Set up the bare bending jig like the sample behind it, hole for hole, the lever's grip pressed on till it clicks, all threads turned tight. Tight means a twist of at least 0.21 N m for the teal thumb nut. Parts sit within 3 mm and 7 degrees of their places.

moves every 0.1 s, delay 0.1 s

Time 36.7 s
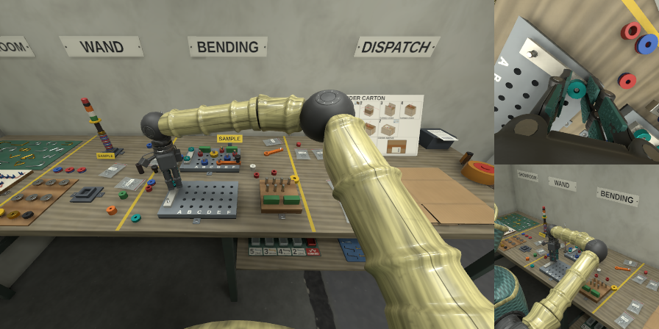C537 R433619382500600500481500598027e547538350 E507537

R500500500500551500500e496484494
R500500500500551500500
R500500500500551501500e495484494
R500500500500550501500
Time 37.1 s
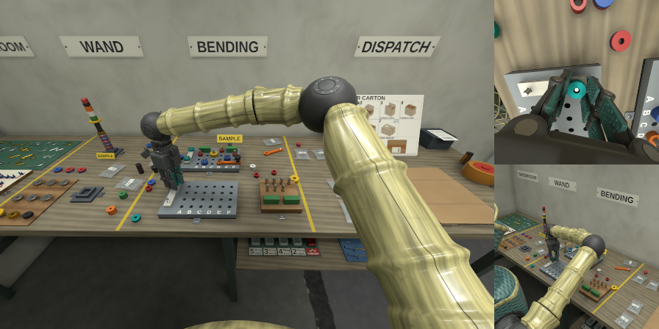C537 R433619382500600500547500588027e545532347 E507537

R500500500500550500500e493483492
R500500500500551500500
R500500500500552500500e491482491
R500500500500551500500
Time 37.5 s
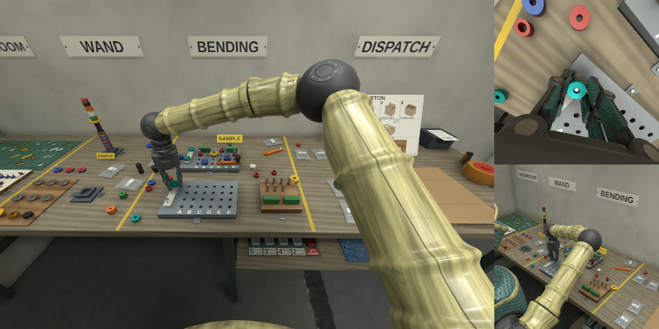C537 R433619382500600500598500520027e540523343 E507537

R500500500500550501500e490481489
R500500500500551501500
R500500500500551501500e488481488
R500500500500550501500
